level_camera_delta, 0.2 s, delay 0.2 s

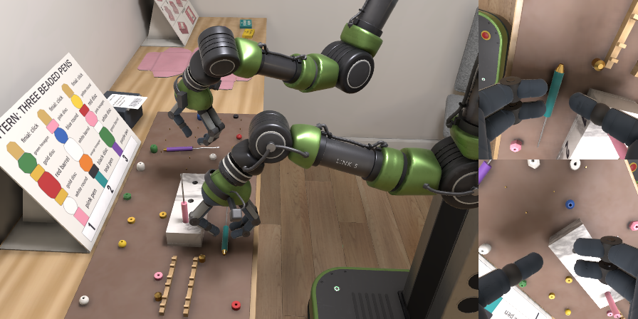R -100 533 853, 0 100 0, 84 0 -55, 28, tips 0 -23 129, 12 22 130, -12 22 130. L -31 612 626, -5 100 0, -99 -5 -15, 20, tips 0 19 129, 12 -18 130, -12 -18 130. Base. Camera 666, 0 57 82, 100 0 0

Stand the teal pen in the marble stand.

R500500500500500500499t500500500i500499500m500499500 L498538501499502500499t500500500i500500500m500500500 B500500500
